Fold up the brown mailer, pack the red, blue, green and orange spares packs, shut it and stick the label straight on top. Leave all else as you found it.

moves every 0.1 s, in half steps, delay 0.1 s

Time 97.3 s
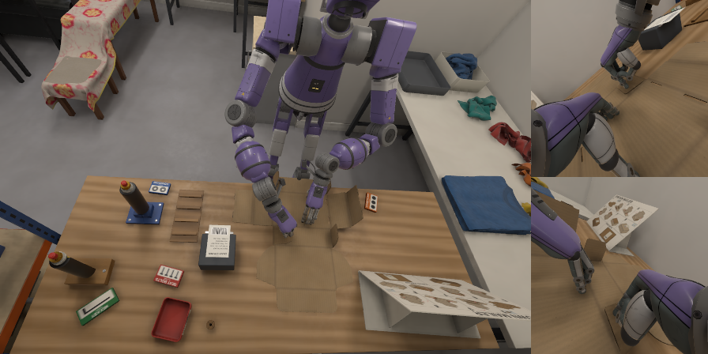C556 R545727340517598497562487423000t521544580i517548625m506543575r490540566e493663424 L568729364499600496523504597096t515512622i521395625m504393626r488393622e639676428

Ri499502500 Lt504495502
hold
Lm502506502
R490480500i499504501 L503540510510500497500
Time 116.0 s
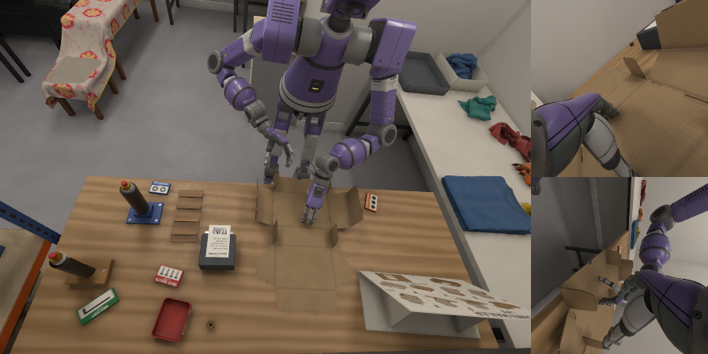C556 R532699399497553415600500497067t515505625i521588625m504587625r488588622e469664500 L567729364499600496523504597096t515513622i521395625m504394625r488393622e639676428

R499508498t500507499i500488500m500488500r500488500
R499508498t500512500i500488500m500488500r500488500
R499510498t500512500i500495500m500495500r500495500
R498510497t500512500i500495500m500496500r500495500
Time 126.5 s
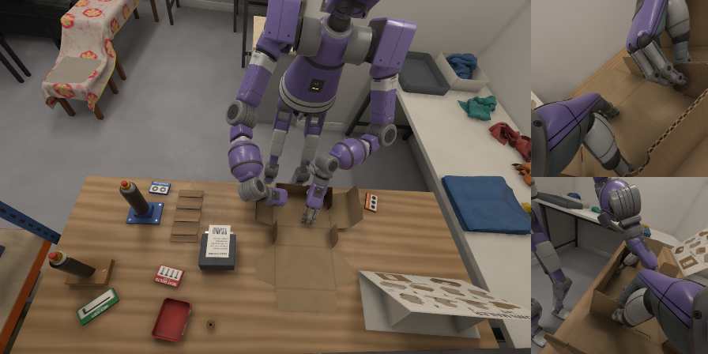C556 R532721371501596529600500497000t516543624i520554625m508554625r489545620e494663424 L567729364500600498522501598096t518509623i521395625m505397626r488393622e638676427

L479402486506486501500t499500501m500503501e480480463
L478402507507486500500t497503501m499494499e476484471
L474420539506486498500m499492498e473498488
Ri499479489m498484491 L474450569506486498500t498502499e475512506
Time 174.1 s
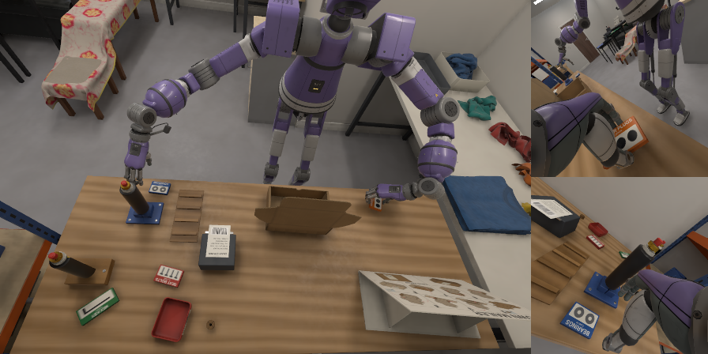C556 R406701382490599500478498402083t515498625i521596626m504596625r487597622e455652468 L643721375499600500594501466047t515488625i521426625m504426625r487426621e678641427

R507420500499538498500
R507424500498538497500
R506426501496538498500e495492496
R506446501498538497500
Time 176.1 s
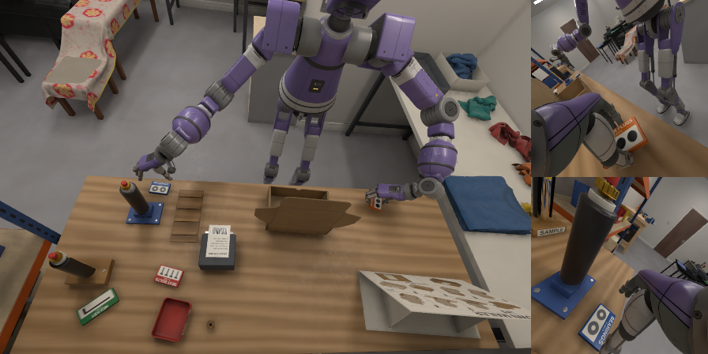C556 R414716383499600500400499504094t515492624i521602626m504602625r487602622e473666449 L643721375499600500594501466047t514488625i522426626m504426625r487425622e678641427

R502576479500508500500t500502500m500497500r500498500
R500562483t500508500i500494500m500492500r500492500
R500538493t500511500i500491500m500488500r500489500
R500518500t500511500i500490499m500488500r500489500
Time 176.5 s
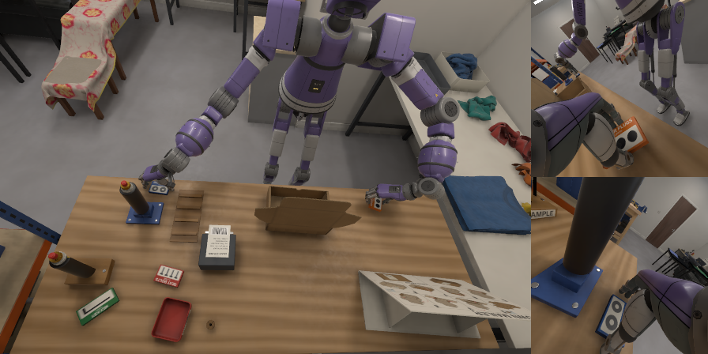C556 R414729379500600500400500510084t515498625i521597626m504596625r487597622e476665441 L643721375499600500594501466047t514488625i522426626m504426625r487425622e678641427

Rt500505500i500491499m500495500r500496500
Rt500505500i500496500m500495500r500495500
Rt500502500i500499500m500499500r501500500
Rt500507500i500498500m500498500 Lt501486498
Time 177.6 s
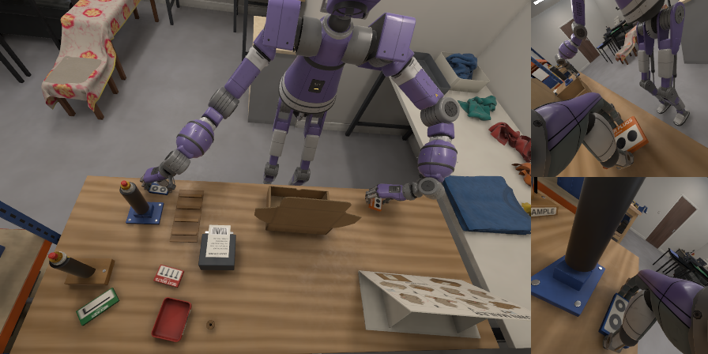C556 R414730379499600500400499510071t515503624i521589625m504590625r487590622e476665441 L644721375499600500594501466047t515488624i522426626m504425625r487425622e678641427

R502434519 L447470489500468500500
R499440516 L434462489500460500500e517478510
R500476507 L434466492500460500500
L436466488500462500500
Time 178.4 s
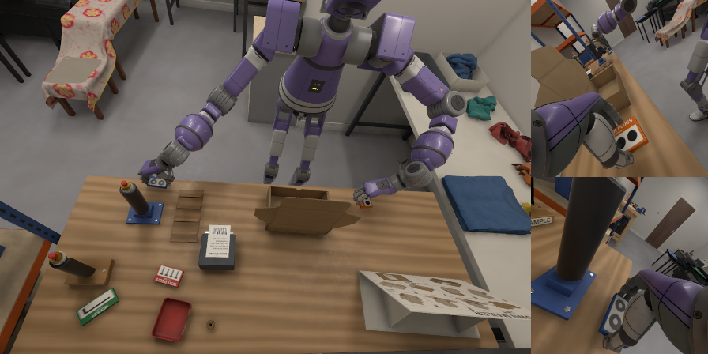C556 R414720382499600500400499510070t515504624i521589625m504589625r487590622e474667447 L621709371499600500599501513047t515488624i522426626m504425625r487425622e682636430

L436484491500460500500
L434492489501460502500
L436498491501460502500
L434500489500460500500t502487499i499507499r501502500
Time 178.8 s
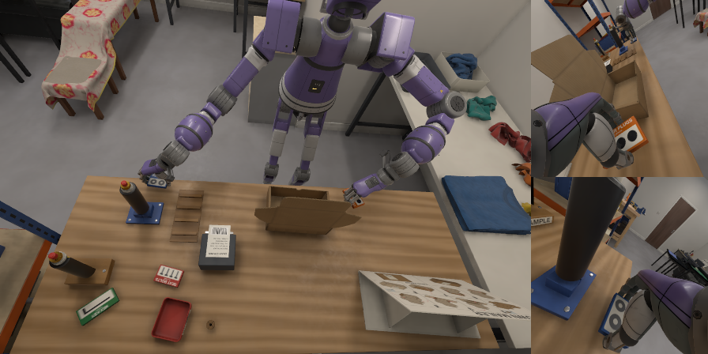C556 R414720382499600500400499510070t515504624i521589625m504589625r487590622e474667447 L606705368499600500590501543047t515488624i522426626m504425625r487425622e679637426

L434500489500460500500
L436500488500460500500
L434500489500460500500e458538474
L436500488498460501500
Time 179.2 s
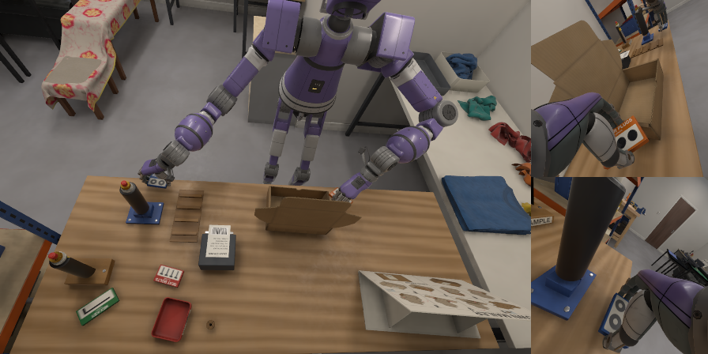C556 R414720382499600500400499510070t515504624i521589625m504589625r487590622e474667447 L592705366500600500574500567047t516488624i521426626m504425625r488426622e671645421

Rt499514500r501498500 L436498488498460501500t499487498i500508498
L434498489500460500500
L434496489500460500500
L436496488500460500500
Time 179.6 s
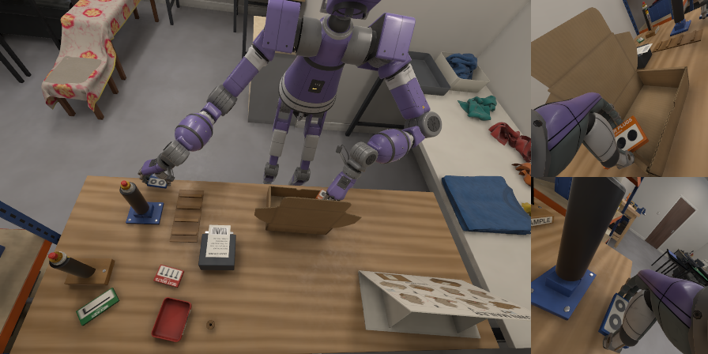C556 R414720382499600500400499510070t515504624i521589625m504589625r488590622e474667447 L580705364499600500555501583047t516488624i521426625m504425625r488426622e662652417

L436496491500460500500
L436496491499460498500
L434496489499460498500e409522475
L436496488500462500500
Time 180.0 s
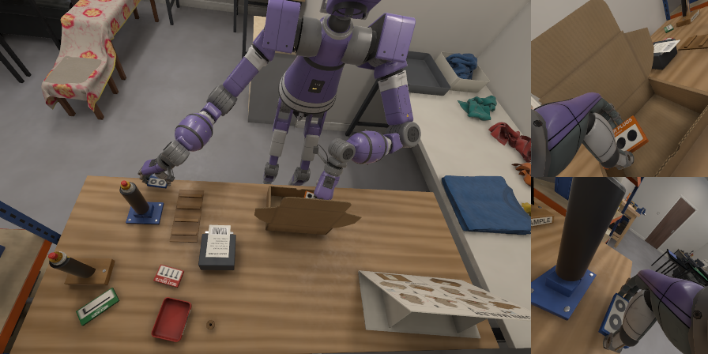C556 R414720382499600500400499510070t515504624i521589625m504589625r488590622e474667447 L565704361500600500525500597047t516488624i521426625m504426625r488426622e640661410

L440494490500466500500
L462498496500478500500
L486498498
Rt501514500i499493500 L500500500
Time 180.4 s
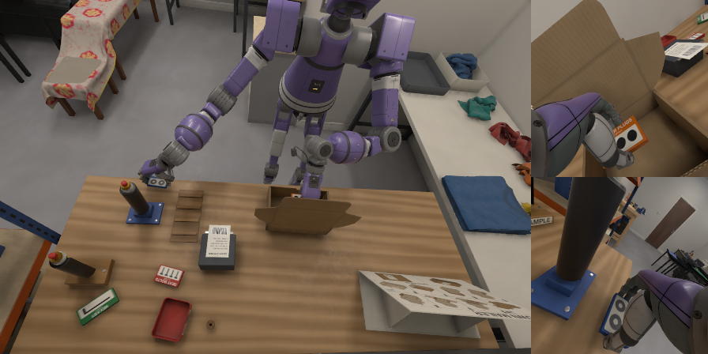C556 R414720382499600500400499510070t515504624i521589625m504589625r488590622e474667447 L555703359500600500504500600047t516488624i521426625m504426625r488426622e628663408

hold
L500508500
L500546500
L500586500
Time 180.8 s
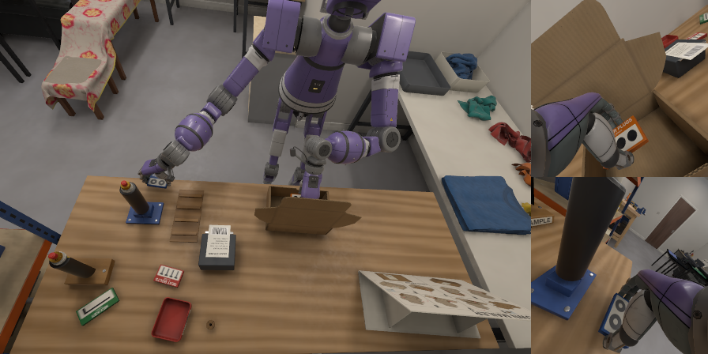C556 R414720382499600500400499510070t515504624i520589625m504589625r488590622e474667447 L555703359500600500505500600047t516488624i521426625m504426625r488426622e628663408

L500608500e491528524
L500604500e488524521
L500576500e489518516
L501546502t500490499i500506499e493510510
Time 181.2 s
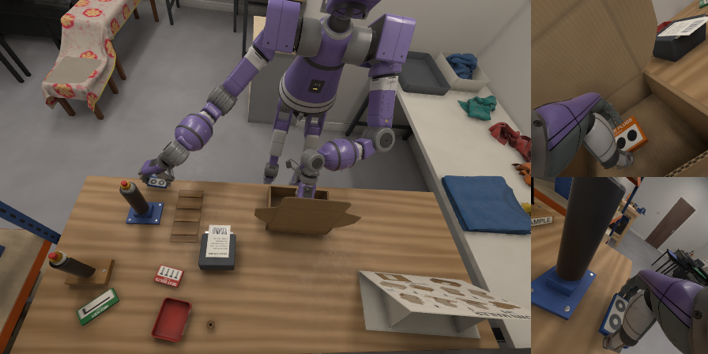C556 R414720382499600500400499510070t515504624i520589625m504589625r488590622e474667447 L555725359500600500505500600047t516488624i521426625m504426625r488426622e626669414

L500518500t500497500i500502500m500501500r500501500
Lt500501500i500499500m500499500r500499500
Lt500501500i500498500m500498500r500498500
Lt500501500i500497500m500497500r500497500
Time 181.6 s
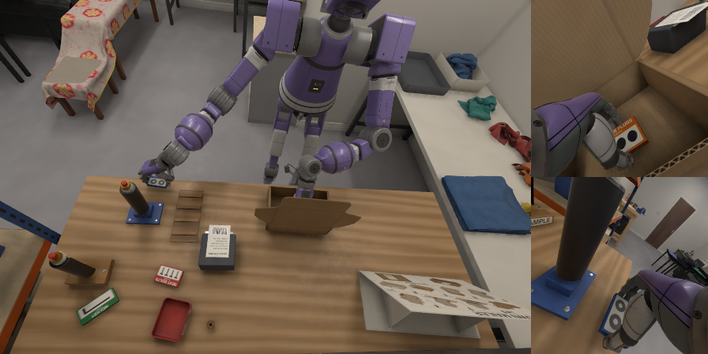C556 R414720382499600500400499510070t515504624i520589625m504589625r488590622e474667447 L555729359500600499505501600050t515490624i521425625m504424625r488424622e625669414

Lt500502500i500497500m500497500r500497500
Lt500505500i500492500m500492500r500493500
Lt500508500i500487500m500488500r500490500
Lt500508500i500487500m500488500
Lt500506500i500491500m500491500
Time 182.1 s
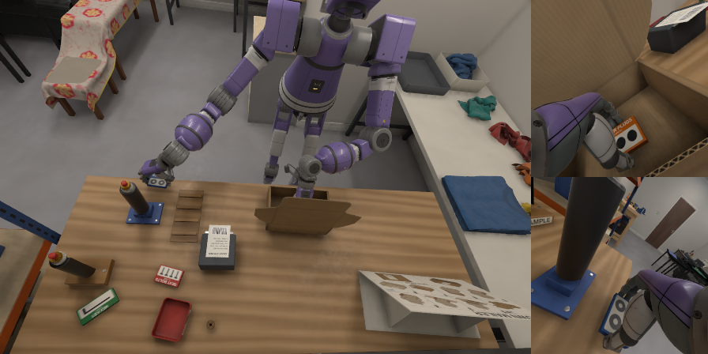C556 R414720382499600500400499510070t515504624i520589625m504589625r488590622e474667447 L555729359500600499505501600065t515495624i521415625m504415625r488415622e625669414

Li500497500
Lt500498500i500503500m500499500
Lt500494500i500503500m500501500
Lt500489500i500505500m500503500
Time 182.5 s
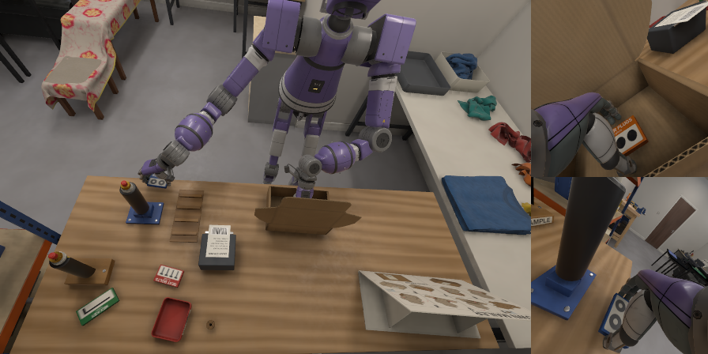C556 R414720382499600500400499510070t515504624i520589625m504589625r488590622e474667447 L555729359500600499505501600073t515498624i521410625m504410625r488413622e625669414

Lt500485500i500506500m500505500
Lt501486500i500506500m500506500
Lt501491500i500505500
R509500498500498500500 L502496499t500498500i500501500m500501500
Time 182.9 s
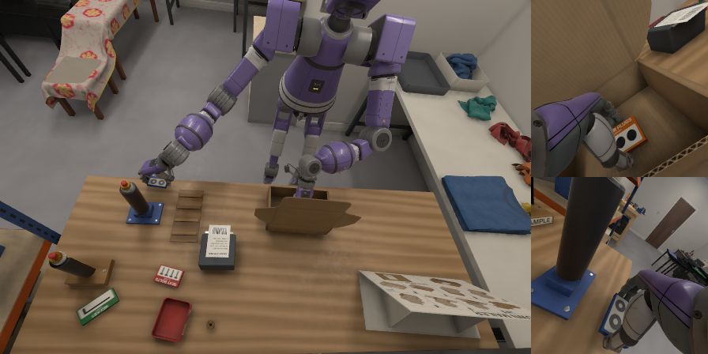C556 R414720382499600500400499510070t515504624i520589625m504589625r488590622e474667447 L555729360499600500505500600056t515487624i521417625m504415625r488413622e625669414

R542494493500490500500 L502460499t500501500i500499500
R582488486501480502500e515526536 L502420499t500505500i500498500m500499501r500502500
R601486485501476502500 L510400500t500507500i500496500m500497501r499500500
R583490488500480500500 L514420502r500499500
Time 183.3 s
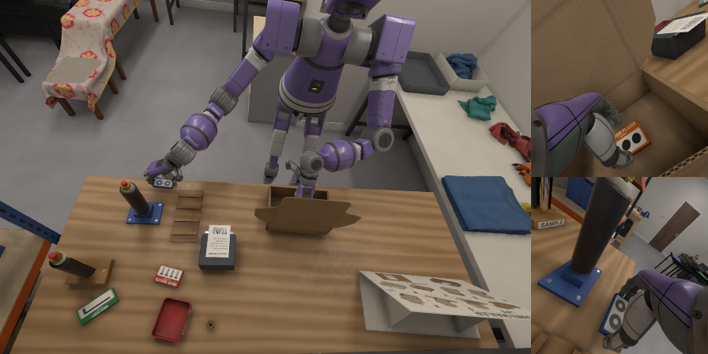C556 R425719380498600500400498500070t515504624i520589625m504589625r488590622e477671453 L555718359499600499505501600058t515489624i521417625m504415625r488414622e628666412

R544496495 L510460503r500499500
hold
hold
hold
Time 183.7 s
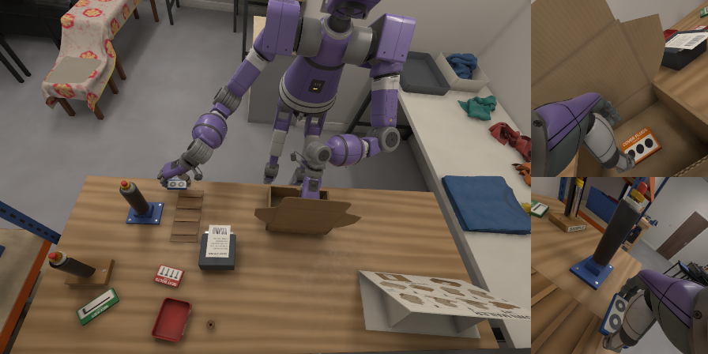C556 R434718379499600500400499493070t515504624i520589625m504589625r488590622e478673455 L557710360500600499505501600064t515493624i521414625m504413626r488413622e630665411

R545494494500490500500 L528480504500508500500
R588488487500478500500 L557462510500518500500
R612484484500474500500 L589464516500524500500
R608484484501474502500 L602478519500526500500
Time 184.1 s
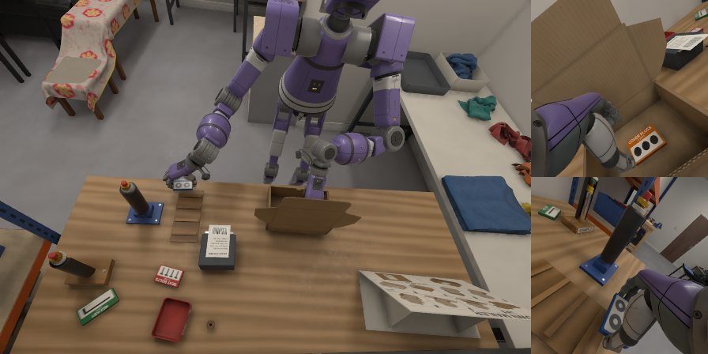C556 R445716378499600500401498484070t515504624i520589625m504589625r488590622e482676457 L564705361500600499513501599064t515493624i521414625m504413626r488413622e642662413

R607486483500474500500 L610482520500528500500e625454537
R602486484500474500500 L608484522502528499500e618442542
R605484484500474500500 L608484522502528499500e611436549
R607482483499474498500t499514500i501492500m501496500r499499500e523508490 L610484520503526500500e602428556
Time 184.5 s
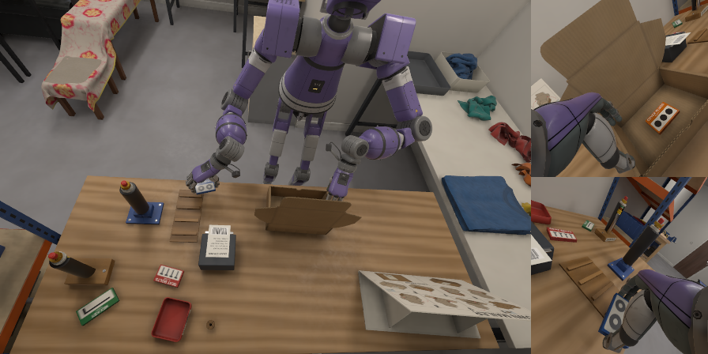C556 R468713374498600499406498465070t515504624i520589625m504589625r488590622e488680458 L587701366500600499533501594064t515493624i521414625m504413626r488413622e668651422

R606482481499474496500e525508486 L610484520503526500500
R604480480499476496500e528506481 L602482519500526500500
R603482481499476496500 L564490512500516500500
R603480481498476497500
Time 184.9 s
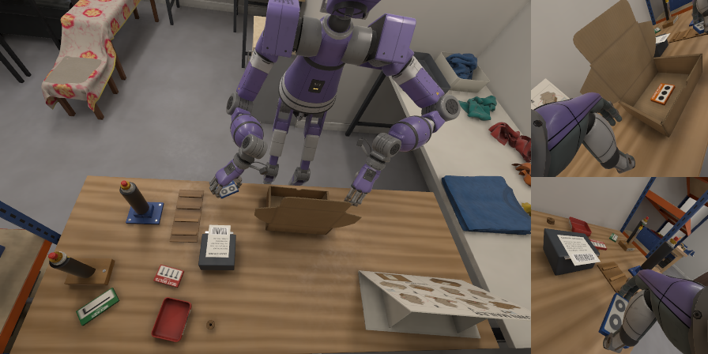C556 R490709370500600498414499449070t514504624i521589625m504589625r487590622e494681454 L609698370500600499550500587064t515493624i521414625m504413626r488413622e683636433

R603480481496476495500
R603480481498476494500
R606482481500474497500e537500470
R607488483500474500500t501514500r500498500e538498467
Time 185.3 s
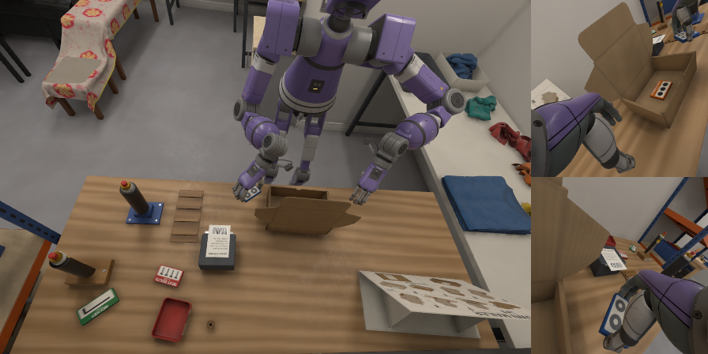C556 R512705366503600497425500434070t514504624i522589625m504589625r487590622e502682449 L610698370500600500551500586064t515493624i521414625m504413626r488413622e683636433

R607494483501474502500e543498468
R607496480501474502500e549496469
R607496480500474503500e551492467
R608498482500474503500e551490467
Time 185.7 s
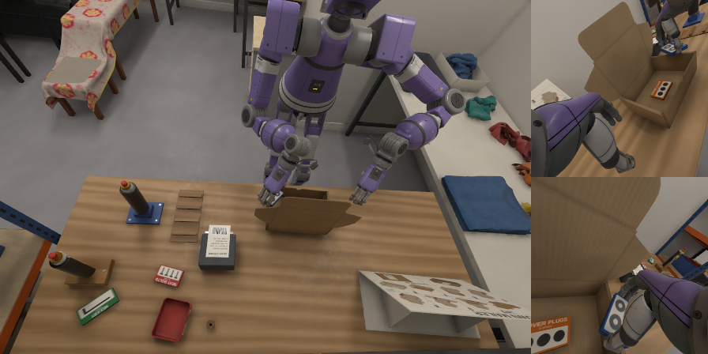C556 R535703362502600498438500421070t515503624i522589625m504589625r487590622e512681442 L610698370500600500551500586064t515493624i521414625m504413626r488413622e683636433

R607498483502476503500
R597496483502478503500
R562498489501484502500
R522500496
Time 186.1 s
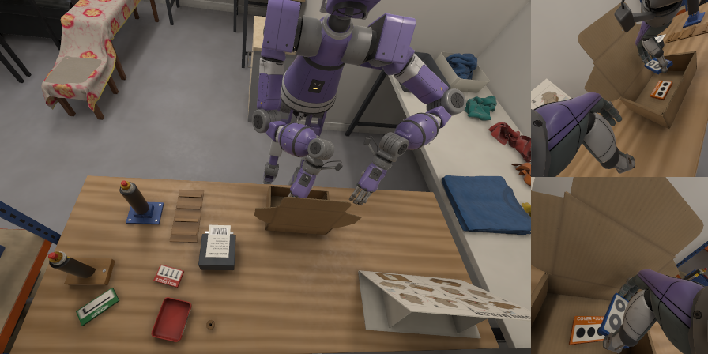C556 R556703359499600499453499412070t515503624i522589625m504589625r487590622e522678436 L610698370500600500551500586064t515493624i521414625m504413626r488413622e683636433

R501500502499500498500
hold
hold
R500538500
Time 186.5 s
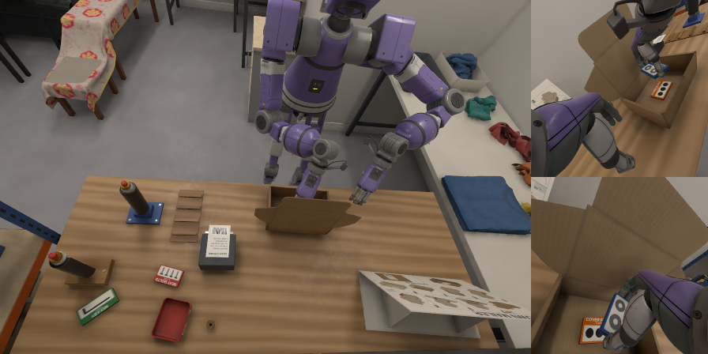C556 R557703359499600499454499411070t515503624i522589625m504589625r487590622e522679436 L610698370500600500551500586064t515493624i521414625m504413626r488413622e683636433

R500578500t501514500i499493500m499496500r501498500
R500598500
R500588500e495508516
R501568502
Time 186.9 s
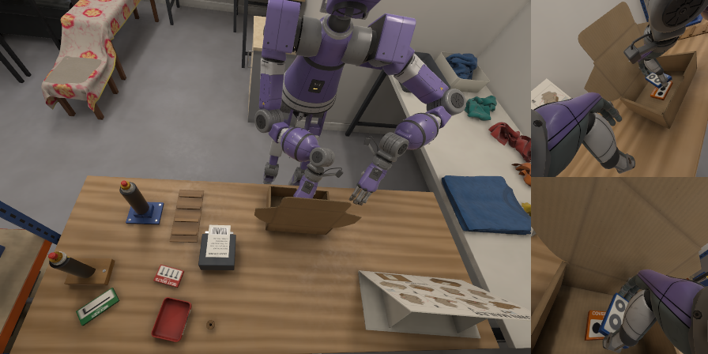C556 R557718359499600499454499411070t515503624i521589625m504589625r488590622e522681440 L610698370500600500551500586064t515493624i521414625m504413626r488413622e683636433

R498542501t501510500i500494500m500497500r500499500
R500516500t500503500i500498500m500499500
Rt500499500i500501500m500501500r500501500
R500500500i500501500m500502500r500502500
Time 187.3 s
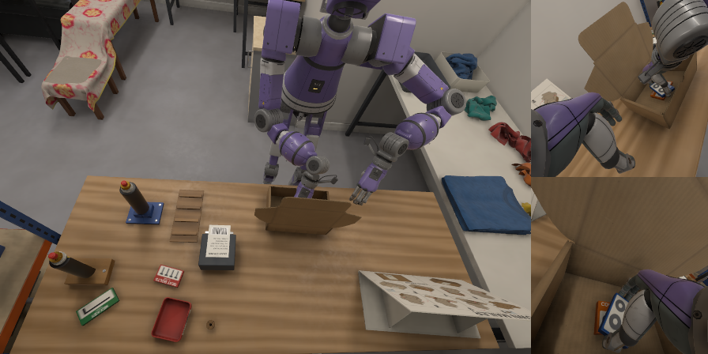C556 R557726359499600499454499411072t516502624i521589625m503589625r488589622e522681441 L610698370500600500551500586064t515493624i521414625m504413626r488413622e683636433

Rt500499500i500502500m500502500r500503500
Rt500498500i500503500m500503500r500503500
Rt500495500i500506500m500505500r500506500
Rt499494500i500507500m500506500r500506500
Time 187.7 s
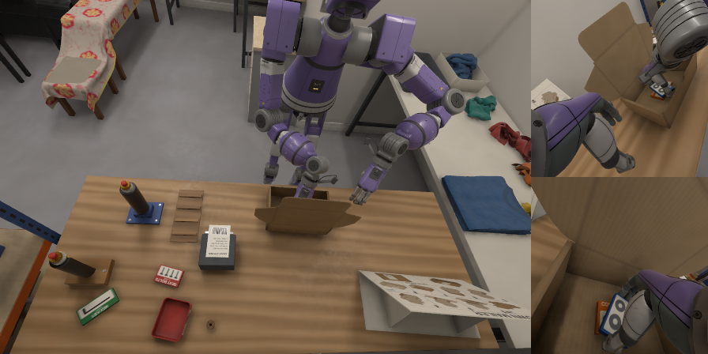C556 R557726359500600499454499411077t516500624i521592625m503592625r488593622e522681441 L610698370500600500551500586064t515493624i521414625m504413626r488413622e683636433

Rt499496500i500504500
Rt500499500
hold
Rm501500500
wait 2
R500456500t500506500i500494500m500495500r500495500 L500472500
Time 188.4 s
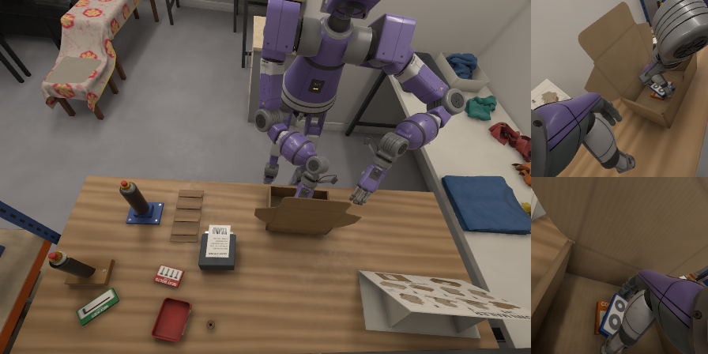C556 R557726359499600499454499411087t515496624i521598625m504598625r488598622e522681441 L610698370500600500551500586064t515493624i521414625m504413626r488413622e683636433

R498412501 L500442500
R483396510500498500500t500503500i500498500m500499500r500495500 L500428500
R464410522503496500500t500506500i500496500m500498500 L501436502
R437432532503494500500t499501500i500499500m500498500e444502509 L500458500
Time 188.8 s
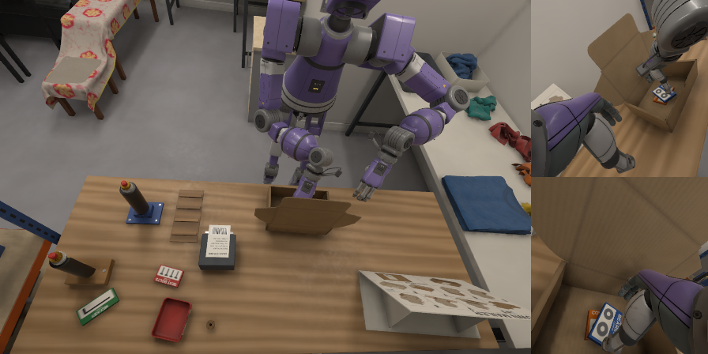C556 R555709360500600499454499411077t516501624i521593625m504594625r488593622e519681440 L610686370500600500550500586064t515493624i521414625m504413626r488413622e685632433

R416454535503492500500e426504521
R400472520e421500521
R394482499501496502500t500499500
R393488487501496502500
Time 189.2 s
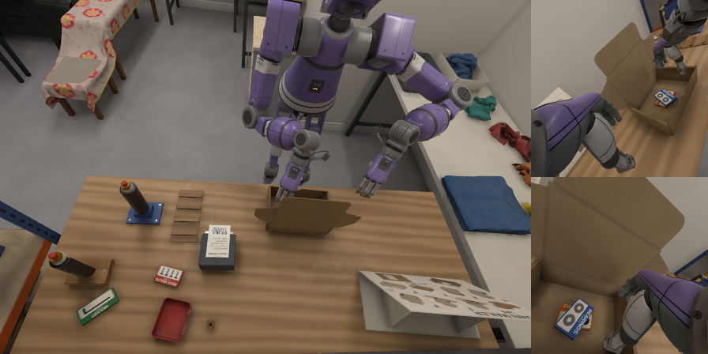C556 R537700365499600500458500409074t515503624i521591625m504592625r488592622e503680444 L610683370500600500551500586064t515493624i521414625m504413626r488413622e685631433

R392490483
R391488481500498500500
R391490481502498499500
R392490483500498500500e436474511
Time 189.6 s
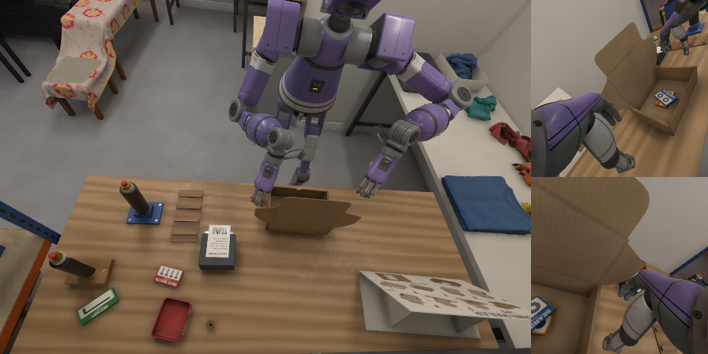C556 R517698362499600500460500408074t515502624i521591625m504592625r488592622e493678446 L610683370500600500551500586064t515493624i521414625m504413626r488413622e685631433

R391488481500496500500
R394488474
R403486463500498500500
R412486446498498501500
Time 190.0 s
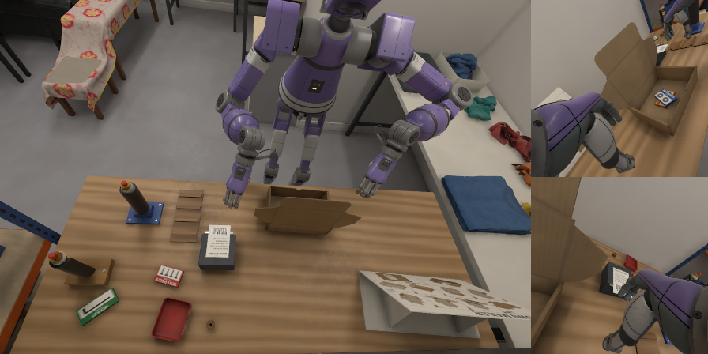C556 R492695357500600501463501407074t515502624i521591625m504592625r488592622e479671447 L610683370500600500551500586064t515493624i521414625m504413626r488413622e685631433

R419480428498498501500
R427482422498498501500
R429482421498498501500
R429482421497498500500
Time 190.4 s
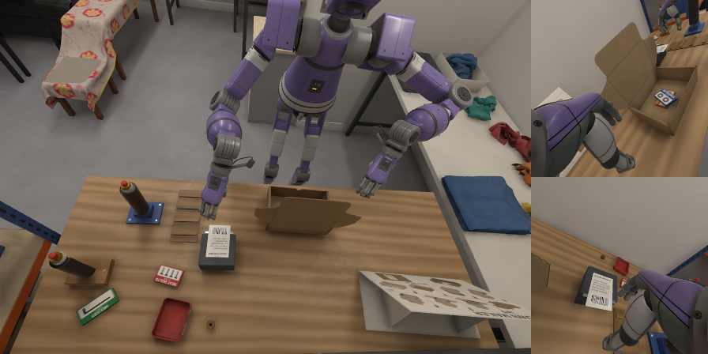C556 R475691342499600501464500407074t515502624i521591625m504592625r488592622e477662435 L610683370500600500550500586064t515493624i521414625m504413626r488413622e685631433

R429480418497498500500
R430482420
R438484427498498501500
R457488449
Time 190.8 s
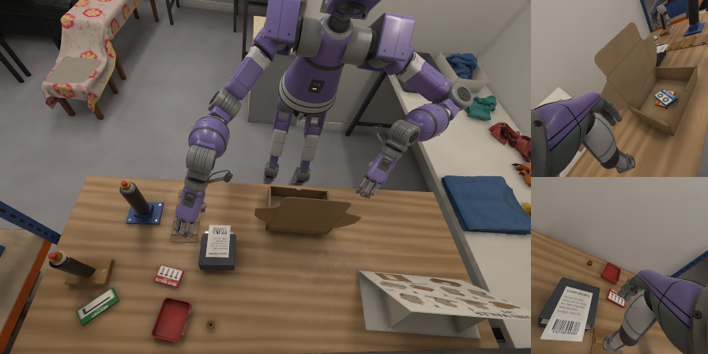C556 R459688326500600500465500406074t515502624i521591625m504592625r488592622e480647419 L610683370500600500550500586064t515493624i521414625m504413626r488413622e685631433

hold
hold
R502500499
R502500499498500501500
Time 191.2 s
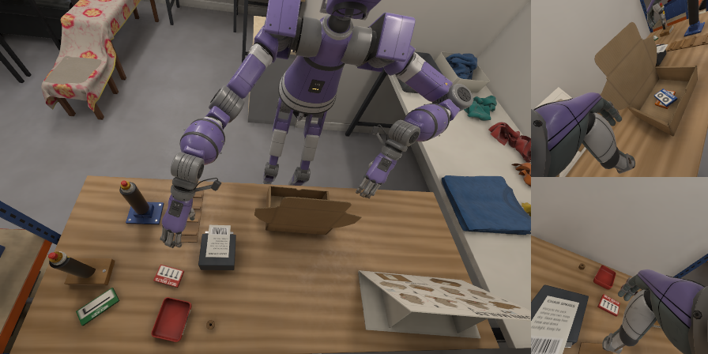C556 R456686321500600500466500406074t515502624i521591625m504592625r488592622e481644417 L610683370500600500551500586064t515493624i521414625m504413626r488413622e685631433

R502500499
hold
hold
hold
B500499500
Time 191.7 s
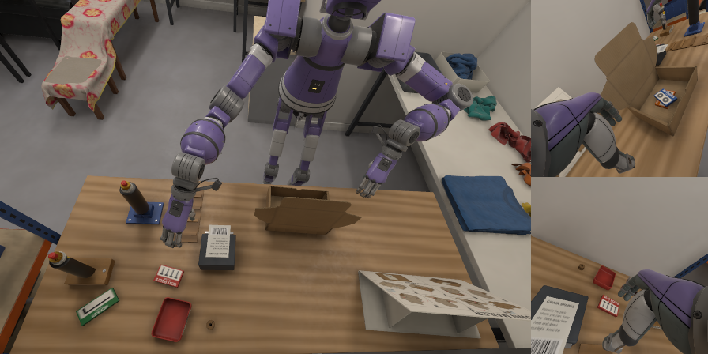C556 R456686321500600499466499406074t515502624i521591625m504592625r488592622e481644417 L610683370500600500551500586064t515493624i521414625m504413626r488413622e685631433

B502495502
B505489505
B508482507
B511475509
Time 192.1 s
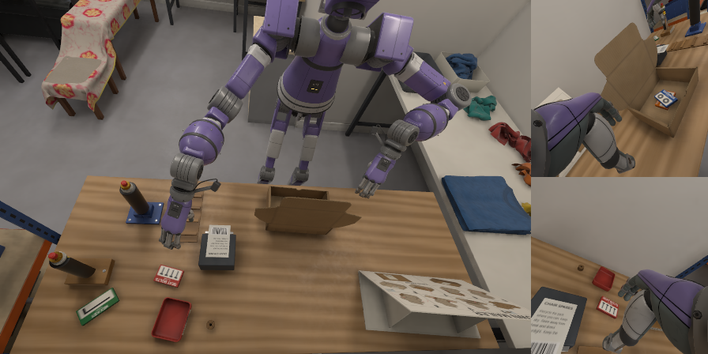C556 R454686319499600499467499406074t515502624i521591625m504592625r488592622e478644414 L607683369500600500549500587064t515493624i521414625m504413626r488413622e681631433

L497500500 B513471511
B514467513
B514466514
B515465514
